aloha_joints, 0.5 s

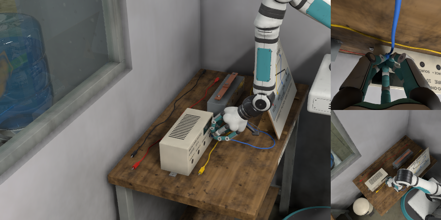R joints -34 45 135 33 -45 -48, 494 179 57, 70 1 -72, 47 75 46, 3, tips 0 -11 146, 16 2 147, 5 6 144, -6 7 145, -8 -3 145. Torso joints 756. Base. Camera -12 1611 1069, 38 -77 -51, -91 -42 -5
[-0.597, 0.791, 2.362, 0.580, -0.780, -0.830, 0.02, 0.000, -0.011, 0.146, 0.016, 0.002, 0.147, 0.005, 0.006, 0.144, -0.006, 0.007, 0.145, -0.008, -0.003, 0.145, 0.756, 0.000, 0.000, 0.000]

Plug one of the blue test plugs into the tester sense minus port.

[-0.600, 0.791, 2.363, 0.582, -0.783, -0.829, 0.17, 0.000, -0.023, 0.147, 0.023, -0.004, 0.147, 0.014, 0.019, 0.147, -0.014, 0.019, 0.147, -0.022, -0.007, 0.147, 0.756, 0.000, 0.000, 0.000]
